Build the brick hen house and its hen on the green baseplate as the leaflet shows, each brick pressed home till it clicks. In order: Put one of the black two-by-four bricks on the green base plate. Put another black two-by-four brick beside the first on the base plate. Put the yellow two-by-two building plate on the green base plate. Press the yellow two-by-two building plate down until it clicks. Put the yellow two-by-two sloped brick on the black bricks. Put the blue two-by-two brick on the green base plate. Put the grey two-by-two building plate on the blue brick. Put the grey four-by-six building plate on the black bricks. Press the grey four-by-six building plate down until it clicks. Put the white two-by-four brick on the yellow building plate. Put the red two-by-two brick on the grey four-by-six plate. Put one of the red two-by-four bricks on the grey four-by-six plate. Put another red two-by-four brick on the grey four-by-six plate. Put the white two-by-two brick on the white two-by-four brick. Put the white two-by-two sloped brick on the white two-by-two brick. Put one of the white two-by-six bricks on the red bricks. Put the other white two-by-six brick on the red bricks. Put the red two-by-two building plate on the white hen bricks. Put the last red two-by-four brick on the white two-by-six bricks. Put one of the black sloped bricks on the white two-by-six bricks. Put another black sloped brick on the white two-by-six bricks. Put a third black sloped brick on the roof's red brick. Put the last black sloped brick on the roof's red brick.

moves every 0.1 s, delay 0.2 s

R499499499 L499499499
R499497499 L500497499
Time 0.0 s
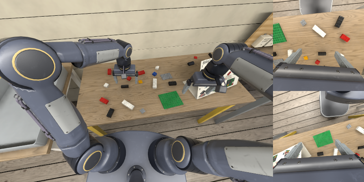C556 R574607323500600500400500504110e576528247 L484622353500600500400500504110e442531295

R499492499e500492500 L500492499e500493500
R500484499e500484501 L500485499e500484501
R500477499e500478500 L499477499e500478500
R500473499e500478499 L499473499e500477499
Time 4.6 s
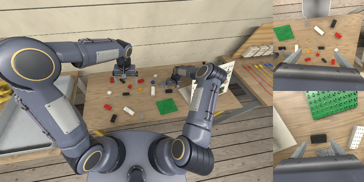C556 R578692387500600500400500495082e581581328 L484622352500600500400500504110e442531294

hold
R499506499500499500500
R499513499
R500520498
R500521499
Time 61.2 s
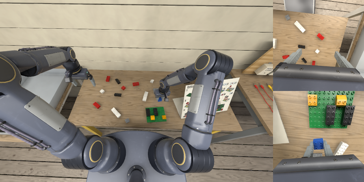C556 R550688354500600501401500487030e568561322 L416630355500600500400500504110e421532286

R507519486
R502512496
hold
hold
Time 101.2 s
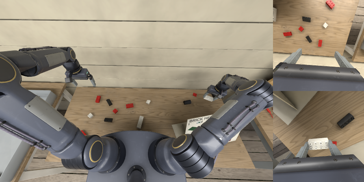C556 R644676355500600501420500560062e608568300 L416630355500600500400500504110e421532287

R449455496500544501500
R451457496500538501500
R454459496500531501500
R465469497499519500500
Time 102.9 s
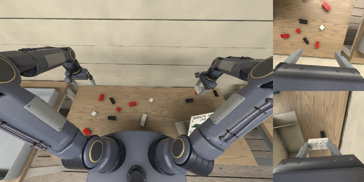C556 R610646353500600500493500600062e585543290 L416630354500600500400500504110e418532284

B462554500
B461556501
B462554501
B462553500
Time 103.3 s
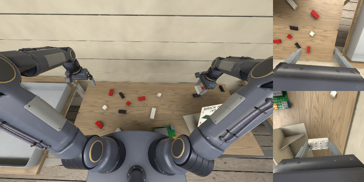C556 R610646353500600500493500600062e585543291 L416630355500600500400500504110e418532285

B466547500
B470542500
B476535500
B482526500
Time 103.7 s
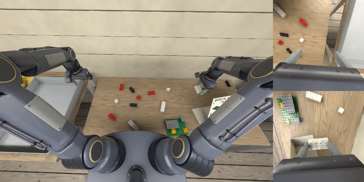C556 R610646353500600500493500600062e588543293 L416630355500600500400500504110e421532287

B488517500
hold
hold
hold
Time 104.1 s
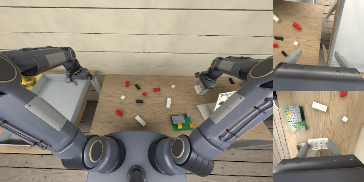C556 R610646353500600500493500600062e588543293 L416630355500600500400500504110e422532287

hold
hold
R499503493
R499511486
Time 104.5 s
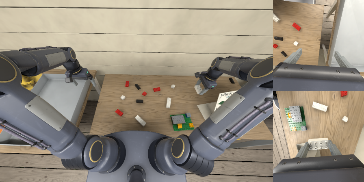C556 R610646353500600500493500600062e587543292 L416630355500600500400500504110e421532287

R499521474
R498529464
R498535456
R498538453
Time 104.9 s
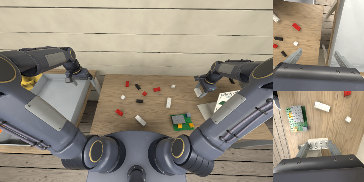C556 R610651348500600500493500600062e588542291 L416630355500600500400500504110e421532287

R497539452
R497539453
R497541453
R497542454
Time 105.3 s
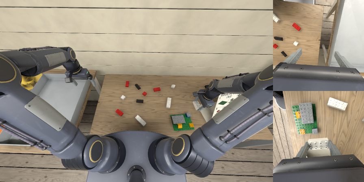C556 R608667329500600500493500600062e591543289 L416630355500600500400500504110e421532287

R498542460
R499540468
R499531481
R499521492
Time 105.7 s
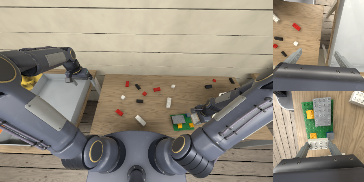C556 R607687309500600500493500600062e600554294 L416630355500600500400500504110e421532287

R500511498
hold
hold
hold
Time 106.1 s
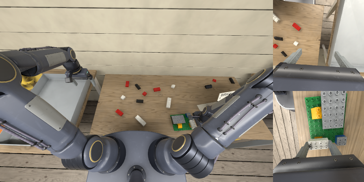C556 R607695306500600500493500600062e602559298 L416630355500600500400500504110e421532287

R500501500
R500503500501501500500
R500505500
R500504499
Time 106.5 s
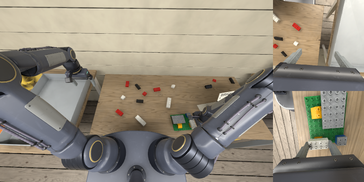C556 R607696306500600500494500600062e603559298 L416630355500600500400500504110e421532287

R500504499
R500503499
R500503499
R500503499
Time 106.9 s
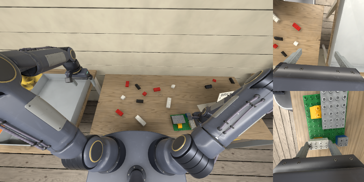C556 R607698306500600501494499600062e604561299 L416630355500600500400500504110e421532287

hold
hold
R500505499
R500508499
R500510499
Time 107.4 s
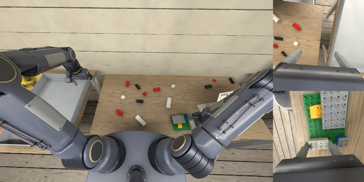C556 R607698306500600501494499600062e604562299 L416630355500600500400500504110e421532287

R500509499
hold
hold
R500505499
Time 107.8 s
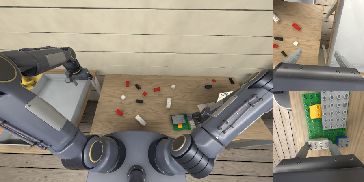C556 R607699306500600501494499600062e605563300 L416630355500600500400500504110e421532287

R500501499
R500500499500500500500
hold
L500499499
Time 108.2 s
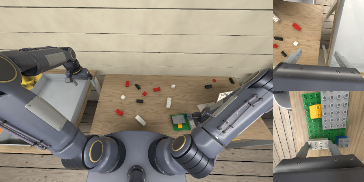C556 R607699306500600501494499600062e604562300 L416630355500600500400500504110e421532287

hold
R500500499500500500511
hold
hold
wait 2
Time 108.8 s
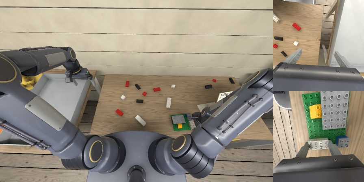C556 R607699306500600500494500600072e604562300 L416630355500600500400500504110e421532287

R499500500
hold
hold
R500499499
hold
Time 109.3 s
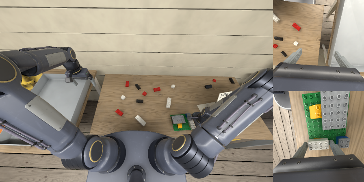C556 R607699306500600500494500600073e604563300 L416630355500600500400500504110e421532287

hold
R500491499
R499481501
R492470506500499500500
R482465513500498500500
R468470524500495500500
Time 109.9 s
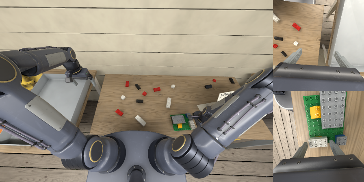C556 R606694306500600500494500600073e603559298 L416630355500600500400500504110e421532287

R456480534500491500500e462484516
R450489540500488500500e462493524
R449494540500486500500e463498526
R449497541500485500500e463502526
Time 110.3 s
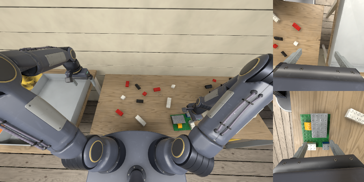C556 R590683321500600500482500598073e586548302 L416630355500600500400500504110e421532287

R449499541500484500500e465506523
R449500541500484500500e468508521
R448500541500484500500
R449500541500485500500
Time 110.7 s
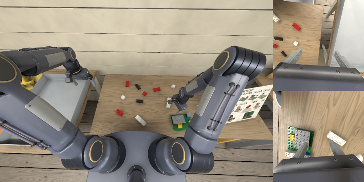C556 R568682339501600500460500592073e571550312 L416630355500600500400500504110e421532287

R448500541501485501500
R449499541501484501500
R449500541500484500500
R448502542500485500500
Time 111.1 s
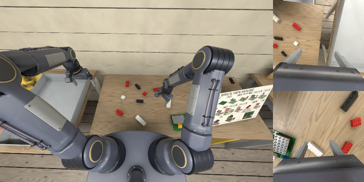C556 R550683354500600500443500582073e561553318 L416630355500600500400500504110e421532287

R448505541501486500500
R453510538501489501500
R459516534501492501500
R474518521
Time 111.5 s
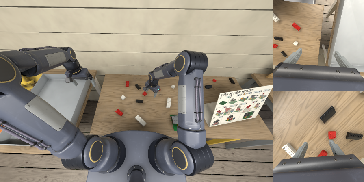C556 R528684372501600500427501568073e550562326 L416630355500600500400500504110e421532286

R487517510500499500500
R497510503
hold
hold
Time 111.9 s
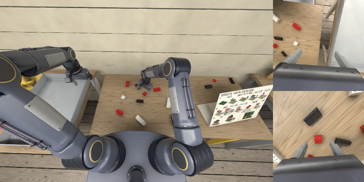C556 R519691380501600500424501565073e542574332 L416630355500600500400500504110e421532286

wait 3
R502500499
R503500499
hold
R501499499
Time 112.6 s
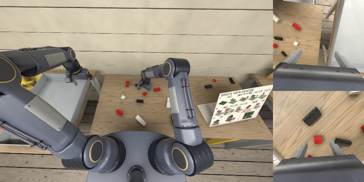C556 R519692380500600500424500565073e542575333 L416630355500600500400500504110e421532286

hold
R500500499501500500477
R501505499
R502512499500501500500
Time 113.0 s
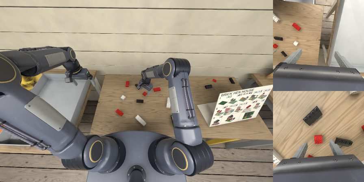C556 R519692380500600500424500565073e542575332 L416630355500600500400500504110e421532286

R502518499
R501521499
R500516499
R501511500
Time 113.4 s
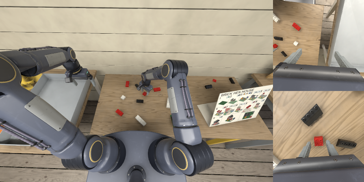C556 R519698380501600500424500566050e541578334 L416630355500600500400500504110e421532286

R501504500
R501501499
hold
hold
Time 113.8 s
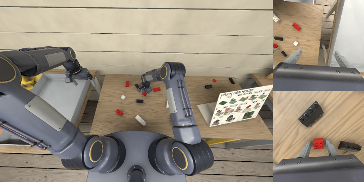C556 R519702380500600500424500565050e541583335 L416630355500600500400500504110e421532286

R500499499500500500460
R500499499500500500460
R501499499500500500460
R501500499
R501500499500500500460
R500500499500500500469
hold
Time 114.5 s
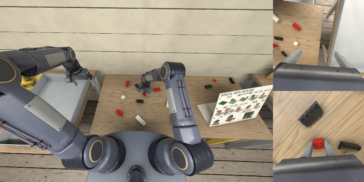C556 R519702380501600500424500565031e541583335 L416630355500600500400500504110e421532286

hold
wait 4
R501492499e506495499
R504483496
R514476487501498501500
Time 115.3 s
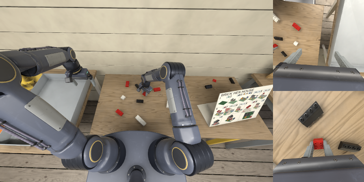C556 R519701380501600500424501565030e541582335 L416630355500600500400500504110e421532286

R526473476500495501500
R538477465500490500500
R544483459500485500500
R547488456500482500500
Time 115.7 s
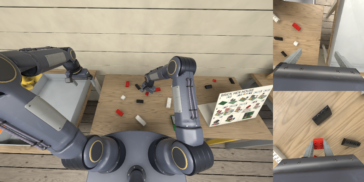C556 R529691371500600501420499559030e550569330 L416630355500600500400500504110e421532287

R549490455499480499500
R548491455499480499500
R547492455499480500500
R547493456500481500500
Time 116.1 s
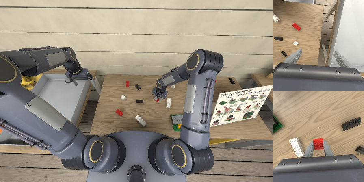C556 R548687353500600501406500535030e564558321 L416630355500600500400500504110e421532287

R548493455500481500500
R547494456500481500500
R548497456500482499500
R542503461500488499500
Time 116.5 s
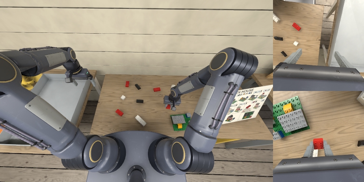C556 R565685336500600501401500511030e575553313 L416630355500600500400500504110e421532287

R535509467499493500500
R520514480499497500500
R509516491
R502510498
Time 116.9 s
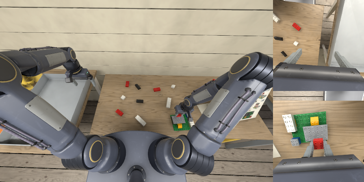C556 R582688321500600500400500495030e588552306 L416630355500600500400500504110e421532287

R500503500
R499499500501500500500
hold
hold
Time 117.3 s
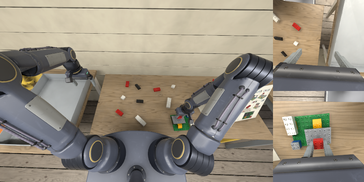C556 R582690320500600500400500494030e587554308 L416630355500600500400500504110e421532287

R500500499
hold
R500501499
R500503500
R500504500
R500504500
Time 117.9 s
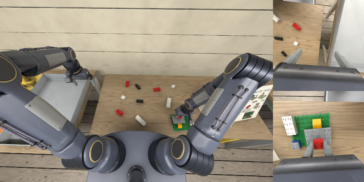C556 R582691320500600500400500494030e587555309 L416630355500600500400500504110e421532287

R500504499
R500504499
R500503499
R500503499
